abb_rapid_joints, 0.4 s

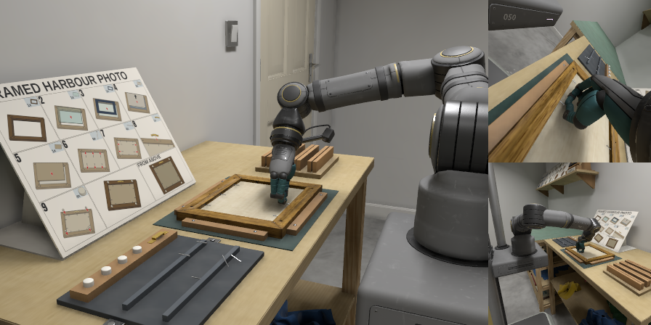R joints 91 74 81 106 -39 73 -89, 379 -118 16, 0 0 -100, 0 100 0, 0, tips 11 36 90, 17 41 91, 5 37 54. Torso joints 539. Base. Camera 88 725 352, 39 -88 -27, -91 -40 0
MoveAbsJ [91.4,73.8,80.5,106.0,-38.7,72.6,-88.6], vmax, fine, tool0;
g_MoveTo 0.0;
Set_thumb [11.3,35.7,89.7];
Set_index [16.8,41.4,91.2];
Set_middle [5.0,37.0,53.8];
Set_torso [538.9];
Set_base [0.0,0.0,0.0];

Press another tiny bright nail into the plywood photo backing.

MoveAbsJ [87.7,68.4,83.3,107.6,-35.1,62.8,-73.1], vmax, fine, tool0;
g_MoveTo 2.5;
Set_thumb [14.3,28.7,90.6];
Set_index [15.4,50.5,91.4];
Set_middle [5.0,36.4,61.4];
Set_base [0.1,0.0,0.0];
